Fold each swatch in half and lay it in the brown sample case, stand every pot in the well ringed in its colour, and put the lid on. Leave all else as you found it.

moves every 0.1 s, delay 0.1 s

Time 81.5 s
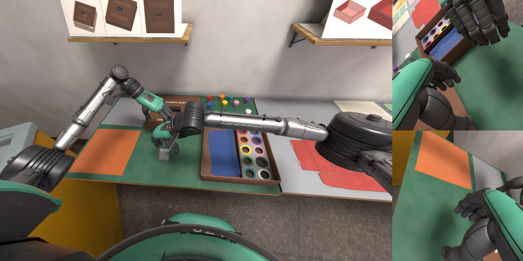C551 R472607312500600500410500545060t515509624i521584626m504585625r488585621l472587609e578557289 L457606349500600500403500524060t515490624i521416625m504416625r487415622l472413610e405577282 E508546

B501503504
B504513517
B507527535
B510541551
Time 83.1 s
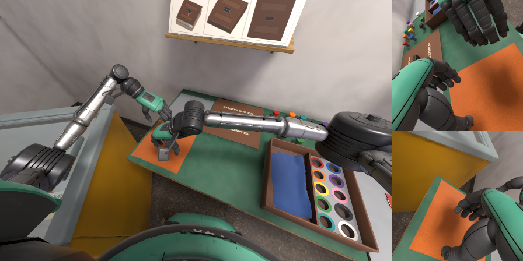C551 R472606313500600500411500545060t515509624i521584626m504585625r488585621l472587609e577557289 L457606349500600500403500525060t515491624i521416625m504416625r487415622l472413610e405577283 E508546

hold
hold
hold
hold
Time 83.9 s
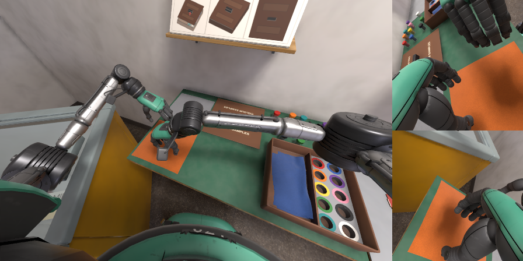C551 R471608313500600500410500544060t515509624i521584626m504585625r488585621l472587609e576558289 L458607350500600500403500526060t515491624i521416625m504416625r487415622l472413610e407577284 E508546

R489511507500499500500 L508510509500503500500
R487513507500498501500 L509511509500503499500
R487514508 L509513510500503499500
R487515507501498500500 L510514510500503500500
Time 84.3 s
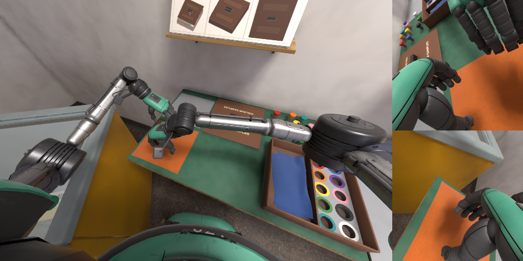C551 R466613316500600499409500542060t515509624i521584626m504585625r488585621l472587609e570560290 L462612354501600500405501530060t515491624i521416625m504416625r487415622l472413610e413577288 E508546

R488516507 L509515509500503500500
R488517507500498500500 L508516508500503500500
R489518506500498501500 L507517507500503500500
R489518506 L506517507500503500500
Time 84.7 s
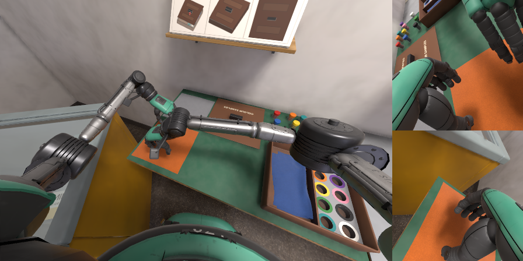C551 R461619319500600500408500540060t515509624i521584626m504585625r488585621l472587609e565562290 L465618357501600499406501534060t515491624i521416625m504416625r487415622l472413610e417577291 E508546

R490518505501499501500 L506517506500503499500
R491518504 L506516505
R493518503 L504516504501501500500
R493517503 L503516503
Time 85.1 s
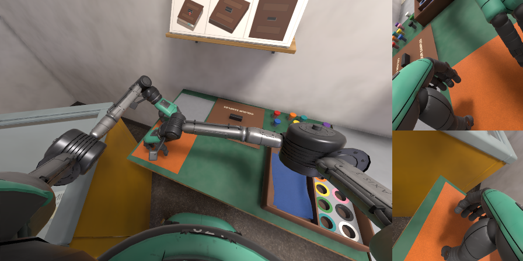C551 R457627321499600500408499538060t515509624i521584626m504585625r488585621l472587609e560566289 L468625360502600499407502537060t515491624i521416625m504416625r487415622l472413610e423576294 E508546

R494516503500500500500 L503515503
R494515502e491503499 L503514502
R496513501 L502512501
R497510501 L501510501
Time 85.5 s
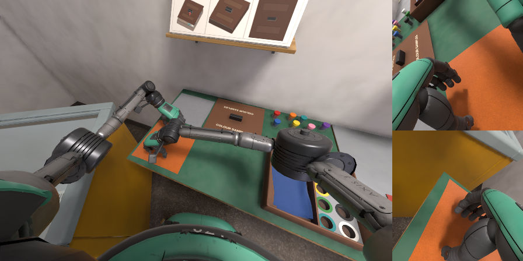C551 R454634322499600500408499538060t515509624i521584626m504585625r488585621l472587609e555568288 L469632361502600499407502538060t515491624i521416625m504416625r487415622l472413610e426577295 E508546

R499506501 L501506501
hold
R500500500
hold
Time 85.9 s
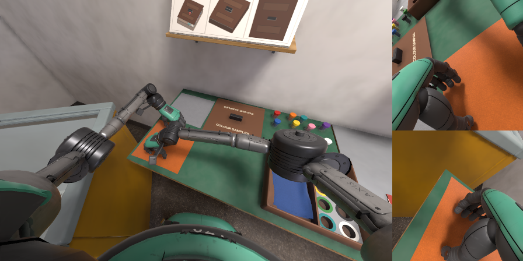C551 R454636323499600500408499538060t515509624i521584626m504585625r488585621l472587609e554569287 L470634362502600499407502538060t515491624i521416625m504416625r487415622l472413610e427577295 E508546

hold
R500501499 L499501500
R500504499 L500504500
R500506499 L500506500
R500507499 L500507500
R500506500 L500506500
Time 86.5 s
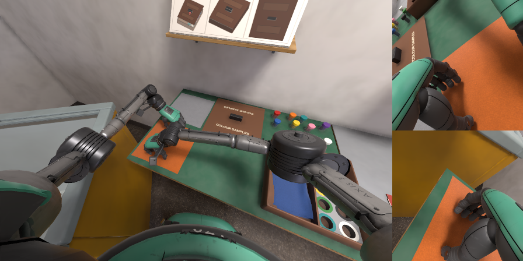C551 R454638323499600500408499538060t515509624i521584626m504585625r488585621l472587609e554570287 L470635362502600499407502538060t515491624i521416625m504416625r487415622l472413610e428577295 E508546

R500505500e498506496 L500505499
L500504499
hold
hold
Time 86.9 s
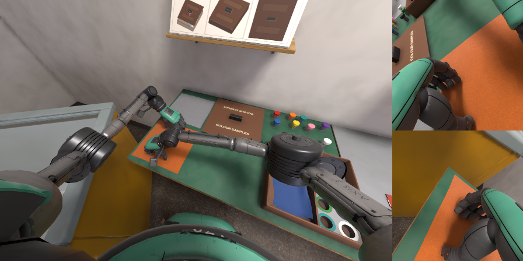C551 R453639323499600500408499538060t515509624i521584626m504585625r488585621l472587609e553571287 L470637362502600500407501538060t515491624i521416625m504416625r487415622l472413610e428577296 E508546

Rt500503500i500498500m500497500r500497500l500496500 Lt500496500i500503500m500502500r500503500l500502500
Rt500505500i500496500m500495500r500495500l500494500 Lt500494500i500505500m500505500r500505500l500504500
Ri500495500m500495500r500495500
Ri500495500m500495500r500495500l500495500 Lt500499500i500505500r500505500l500503500
Rt500505500i500495500m500495500r500495500l500494500 Li500505500m500505500r500505500l500503500
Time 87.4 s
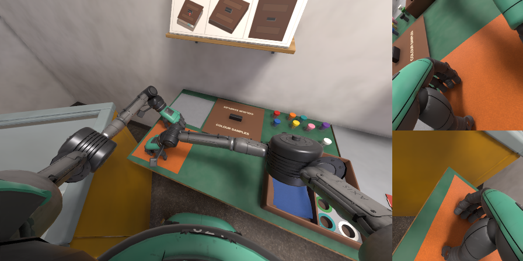C551 R453639323499600500408499538056t515510624i521581626m504581626r488581621l472581609e553571287 L470637362502600500407501538058t515491624i521418625m504418625r487419622l472417610e428577296 E508546

Ri500495500m500495500r500495500l500494500 Lr500505500l500503500
Ri500495500m500495500r500495500l500494500 Li500505500m500505500r500505500l500503500
Rt500506500i500494500m500494500r500495500l500494500 Lm500505500r500506500l500503500
Ri500494500m500494500r500495500l500495500 Lr500506500l500504500
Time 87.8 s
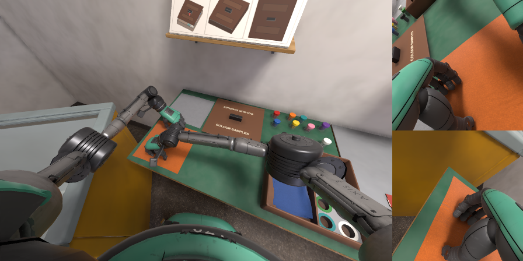C551 R453639323499600500408499538051t515510624i521574626m504577626r488575621l472574609e553571287 L470637362502600500407502538056t515492624i521419625m504423625r487425622l472421610e428577296 E508546

Rt500501500i500494500m500494500r500495500l500495500 Li500505500m500505500r500506500
Ri500494500m500494500r500496500l500495500 Li500500499r500506500l500504500
R500503500i500494500m500493499r500496500l500495500 Lm500505500r500506500l500504500
Ri500494500m500493499r500496500l501495500 Lt500496500i500501500m500501500r500497500l500501500
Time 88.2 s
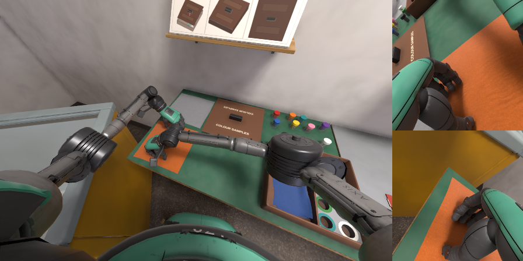C551 R453639323499600501408499538044t515510624i521566626m504572626r488568621l472567609e553571286 L470637362502600500407502538054t515492624i521421625m504425625r487434622l472426610e428577296 E508546

Ri500494500m500498499r500496500l501495500 Lt500489500i500505500m500503499r500494500
Ri500493500m500502500r500496500l500495500 Lt501481499i500509500m500505499
Ri500492499r500496500l500495500 Lt501476497i500510499m500507499l500501500
Rt501508500i500495499m500498500r500494500l500499500 Lt501476497i500509499m500506499r500501500l500503500
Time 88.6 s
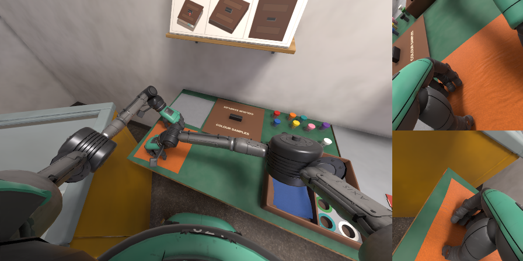C551 R453639323498600501408498538040t515511624i521562627m504569625r488563621l472560609e553572286 L469637362501600500407501538045t515487624i521426625m504428625r487429622l472426610e428577296 E508546

Rt501516499i500492497m500494499l500499500 Lt502479496i500509498m500507499r500504500l500505500
Rt501523496i500487495m500492498r500496500 Lt501487497i500509498m500507499r500507500l500506500
Rt501524495i500487495m500492498r500496500l500498500 Lt500492499i499509499m500507500r500507500l500507500
Rt501520496i500491498m500494499r500496500l500497500 Lr500506500
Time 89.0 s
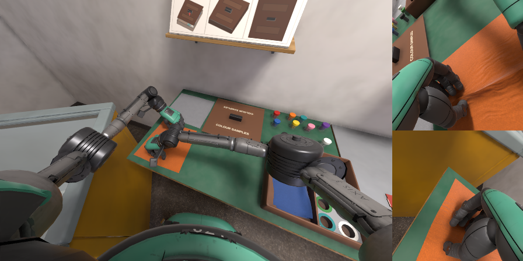C551 R453639323499600500408499538024t515520624i521553624m504564624r488558621l472559609e553572286 L470637362502600500407502538015t517464621i521433623m504436624r487433622l472431610e428577296 E508546

Ri500495499m500495499r500496500l500496500 Lt500496500i500506500m501506500r500505500l500505500
Rt501506499i499495500m500495500r500495500l500495500 Lt500496499i500505499m501507499r500505500l500505500
Rt499493503i500505503m500502502r500498500l500498500 Lt500495498i500505499m500508499r500505500l500505500
Rt499498503i500502502m500499502r500495500l500495500 Li500505499m500507499r500504500l500504500
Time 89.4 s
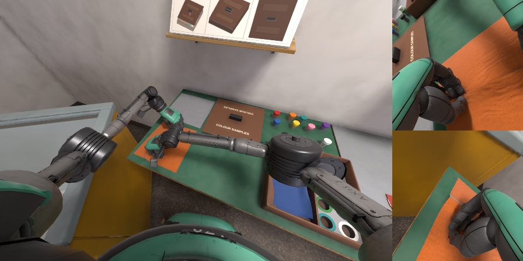C551 R453640322499600500408499538000t515536621i520546623m504556623r488552622l472554609e553572286 L470637362502600500407502538001t516458620i521443623m504441624r487441622l472439610e429577295 E508546

Ri501501501m500498501r500495500l500495500 Lt500497499l500503500
Rt500502502i501498500m500497501 Lt500497500i500503500m500505500r500502499l500503500
Rt500504501m500496501 Lt501496499i500504499r500503500
R500500501t500505500m500496500 L500500501500500500500t501495499i500505499m500505499r500503500l501503500
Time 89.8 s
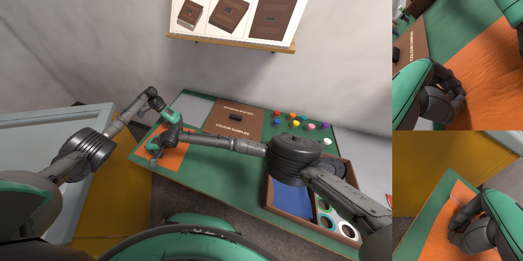C551 R453639323499600500408499538002t515535624i521548625m504555625r488547622l472549609e553572286 L470637362502600500407502538000t516456620i521445623m504445624r487444622l472443610e429577296 E508546

Rt500507500m500494500 L499501501t501494498i500506499m500505499r500503500l501503500
R499501501t500507500m500494500 Lr500503500
Rt500504499m500497500 Lt501494498i499506498m500503499l500502499
Rt501513496i499495498m500498499 Li499507498m500503500r500502500l500502500
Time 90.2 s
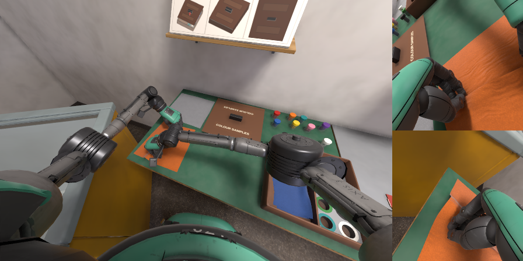C551 R453639322499600500408499538000t515537626i522548625m504549626r488547622l472549609e553571286 L470637362502600500407502538000t516455620i521446624m504449623r487448622l473446610e429577295 E508546

Rt502521492i498491496m500497497 Lt501493498r500502500
Rt502524490i498488495m501495497 Li500508498m501503500l500502500
Lt501492497m501503499r500502500l500502500
Lt501491497i499509497m500503499r500502500l500502500
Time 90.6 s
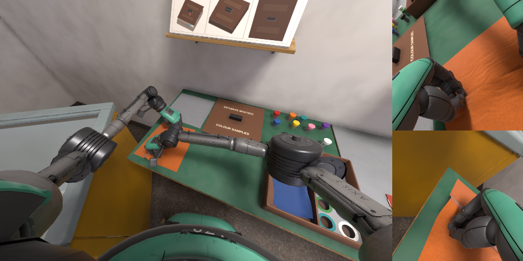C551 R453639323499600500408499538000t514542624i523548625m504547624r488547622l472549609e553571286 L470637362502600500407502538000t516455620i521446624m504451624r487450622l473448610e429577295 E508546

Ri495491496 Lm500503499l500502500
Lm500503499
Lt501491496i499510496r500501500
Rt503518493 L500502500m500503498
R500497500 L500501500
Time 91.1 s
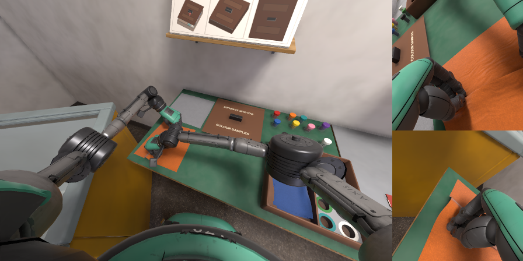C551 R453639323499600500408499538000t514545623i523546624m505548625r488547622l472549609e553572286 L470637362502600500407502538000t515454621i520446625m504453624r487452622l473451609e429577296 E508546

R501494501
R501492502 L500499500
R501491502
R500491501 L500498501
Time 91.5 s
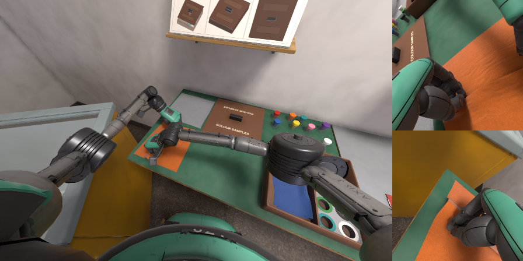C551 R453637323499600500408499538000t514545624i523546624m505549625r488547622l472549609e554571286 L470637362502600500407502538000t515454621i520446625m504453624r487453622l473451609e428577295 E508546

R500492500 L500497500
R501495500t502510495i498495498m499499498r500503500l500503500 L500495500
Rt501502498i498501500m499501499r500504500l500504500 L500496500
Rt500490500i500510501m499510501r500507499l500509500 L500496500i500510496
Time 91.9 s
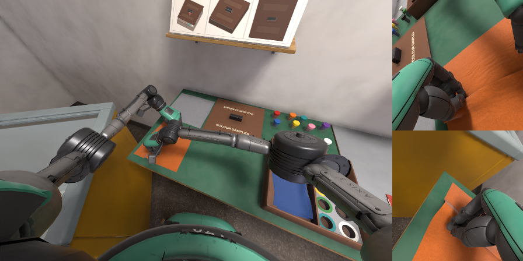C551 R454635323499600500408499538000t513545623i523547625m504550625r488548621l472550609e555570287 L470635362502600500407502538000t515454621i520446625m504453624r487453622l473451609e428577295 E508546

Rt500495501i500508502m499504501r500505500l500504500 L500496500
Rt501491501i500510501m499508501r500508500l500506500 L500496500
Rt501496501m500503500r500505501l500504500 L500496500
Rt501492500i499509499m501508499r500509500l500508500 L500496500
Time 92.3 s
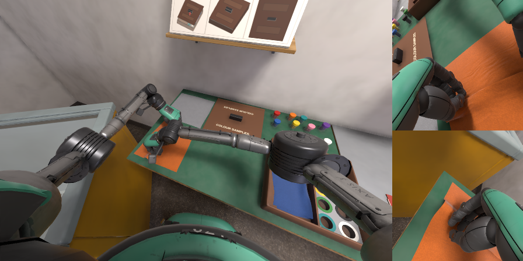C551 R454635323499600500408499538005t513537624i523556626m503557626r488556621l472557609e555570287 L470634362502600500407502538000t515454621i521446625m504453624r487453622l473451609e428577295 E508546

Rt501498500i499502500m501502500r500503500l500504500 L500496500
Rt500494500i499506500m500506500r500506500l500507500 L500496500r500498500l500499500
Rt500497500i500502500m500502500r500503500l500503500 L500496499r500496500l500496500
Rt501492500i499507499m500507499r500508500l500508500 L501496499t501494498i499508497m500501499
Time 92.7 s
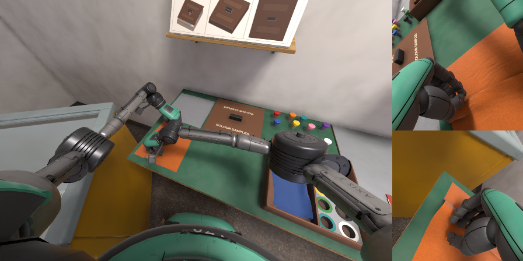C551 R454635323499600500408499538017t514531624i522563626m503563626r488563621l472565609e555570287 L470632362502600500407502538000t515454621i521446625m504453624r487452622l473450609e427577295 E508546

Rt501498501i499501500m501501500r500502500l500502500 L501496500t500503501i500503499m500499501
Rt501494500i499506500m500506500r500506500l501506500 L500496500t500507502i500501500m500498501
Rt500498500i500503500m500502500r500502500l501503500 L500496500
Rt500493500i500508500m500508500r500508500l500508500 L500497500
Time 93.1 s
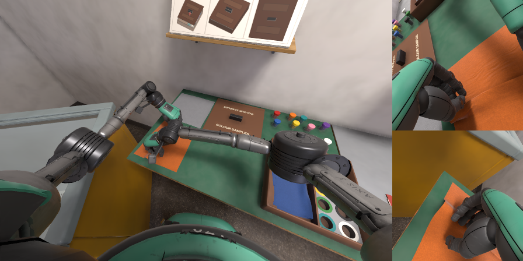C551 R454635323499600500408499538027t515525624i521568626m504568625r488569621l472570609e555570287 L470631362502600500407502538000t516458622i521446625m504452624r487449622l473447609e427576295 E508546

Rt500499500i500501500m500501500r500501500l500501500 L500497500t500499500i500503499m500501500
Rt500494500i500505500m500506500r500506500l500505500 Lt501490497i499506498m501503499
Rt500490500i500509500m500509500r500509500l500509500 L500498500t500503502i500501501m500499501
Rt500487500i500512500m500512500r500512500l500512500 Lt500501502i500501501
